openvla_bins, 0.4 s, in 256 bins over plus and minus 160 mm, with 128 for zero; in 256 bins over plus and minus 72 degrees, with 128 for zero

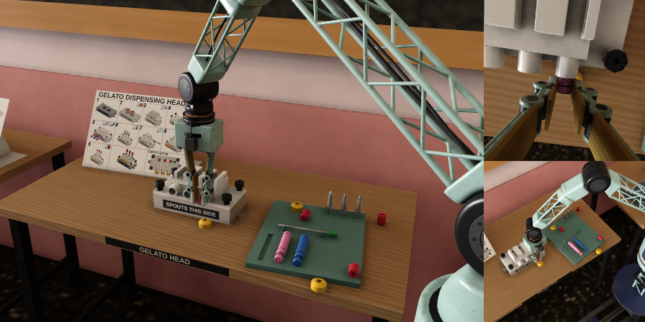R -125 105 1418, -2 92 40, 93 16 -33, 22. Base. Camera 765, 2 -92 -40

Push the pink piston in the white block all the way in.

128 128 128 128 128 128 53 128 128 128
